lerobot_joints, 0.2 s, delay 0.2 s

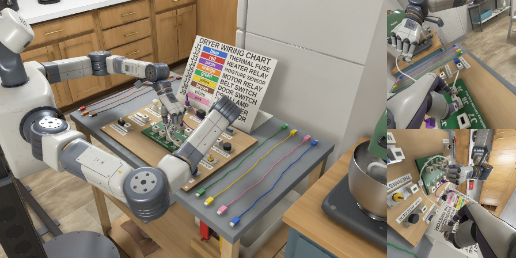R joints 78 71 -66 93 123 -54 -105, 613 -323 153, 75 13 -65, -17 99 0, 4, tips 16 34 125, 16 61 126, 6 45 66, -10 42 58, -22 41 53. L joints 82 11 -80 86 98 -58 -6, 482 -151 62, -19 -10 -98, -18 98 -7, 3, tips 16 -35 124, 17 -60 125, 7 -46 63, -10 -43 56, -22 -42 51. Torso joints 602. Base. Camera -27 -1065 789, 46 68 -57, 82 -57 -2
{"right_j1.pos": 77.9, "right_j2.pos": 71.4, "right_j3.pos": -66.5, "right_j4.pos": 93.2, "right_j5.pos": 122.7, "right_j6.pos": -54.1, "right_j7.pos": -105.2, "right_grip.pos": 4, "right_thumb_x.pos": 15.8, "right_thumb_y.pos": 33.6, "right_thumb_z.pos": 124.8, "right_index_x.pos": 16.0, "right_index_y.pos": 60.6, "right_index_z.pos": 125.5, "right_middle_x.pos": 6.4, "right_middle_y.pos": 44.5, "right_middle_z.pos": 65.6, "right_ring_x.pos": -10.4, "right_ring_y.pos": 42.4, "right_ring_z.pos": 57.9, "right_little_x.pos": -21.7, "right_little_y.pos": 40.7, "right_little_z.pos": 52.6, "left_j1.pos": 82.5, "left_j2.pos": 11.3, "left_j3.pos": -80.2, "left_j4.pos": 85.8, "left_j5.pos": 97.8, "left_j6.pos": -58.2, "left_j7.pos": -6.3, "left_grip.pos": 3, "left_thumb_x.pos": 16.4, "left_thumb_y.pos": -34.9, "left_thumb_z.pos": 123.6, "left_index_x.pos": 16.7, "left_index_y.pos": -60.1, "left_index_z.pos": 125.2, "left_middle_x.pos": 6.9, "left_middle_y.pos": -45.6, "left_middle_z.pos": 62.7, "left_ring_x.pos": -10.0, "left_ring_y.pos": -43.0, "left_ring_z.pos": 55.9, "left_little_x.pos": -22.0, "left_little_y.pos": -41.7, "left_little_z.pos": 50.7, "t1.pos": 602.4, "forward.pos": 0.0, "left.pos": 0.0, "turn_left.pos": 0.0}

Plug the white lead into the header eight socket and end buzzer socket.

{"right_j1.pos": 77.9, "right_j2.pos": 71.2, "right_j3.pos": -66.5, "right_j4.pos": 93.0, "right_j5.pos": 122.7, "right_j6.pos": -54.2, "right_j7.pos": -105.2, "right_grip.pos": 0, "right_thumb_x.pos": 16.9, "right_thumb_y.pos": 39.6, "right_thumb_z.pos": 122.6, "right_index_x.pos": 16.5, "right_index_y.pos": 55.0, "right_index_z.pos": 124.4, "right_middle_x.pos": 6.3, "right_middle_y.pos": 44.5, "right_middle_z.pos": 65.3, "right_ring_x.pos": -10.6, "right_ring_y.pos": 42.4, "right_ring_z.pos": 57.3, "right_little_x.pos": -21.3, "right_little_y.pos": 41.2, "right_little_z.pos": 52.2, "left_j1.pos": 81.6, "left_j2.pos": 10.9, "left_j3.pos": -79.9, "left_j4.pos": 84.3, "left_j5.pos": 99.1, "left_j6.pos": -58.8, "left_j7.pos": -7.7, "left_grip.pos": 0, "left_thumb_x.pos": 18.4, "left_thumb_y.pos": -60.4, "left_thumb_z.pos": 113.1, "left_index_x.pos": 20.7, "left_index_y.pos": -35.1, "left_index_z.pos": 113.7, "left_middle_x.pos": 6.8, "left_middle_y.pos": -45.2, "left_middle_z.pos": 63.0, "left_ring_x.pos": -10.1, "left_ring_y.pos": -43.2, "left_ring_z.pos": 55.8, "left_little_x.pos": -21.4, "left_little_y.pos": -41.7, "left_little_z.pos": 51.4, "t1.pos": 602.0, "forward.pos": 0.0, "left.pos": -0.1, "turn_left.pos": 0.0}
